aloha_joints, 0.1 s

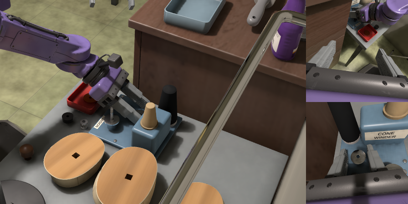R joints 108 -14 49 81 33 52 98, 585 159 32, 76 27 -58, 34 -94 0, 46. L joints 128 139 66 143 86 81 -51, 351 322 158, 58 -59 -56, -64 -76 14, 94. Torso joints 606. Camera 1088 -497 838, -42 59 -68, 78 62 6
[2.230, 2.418, 1.152, 2.503, 1.493, 1.406, -0.881, 1.00, 1.894, -0.239, 0.854, 1.413, 0.571, 0.907, 1.706, 0.48, 0.606]

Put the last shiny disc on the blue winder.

[2.230, 2.418, 1.152, 2.503, 1.494, 1.407, -0.881, 1.00, 1.893, -0.240, 0.854, 1.412, 0.572, 0.907, 1.706, 0.06, 0.606]
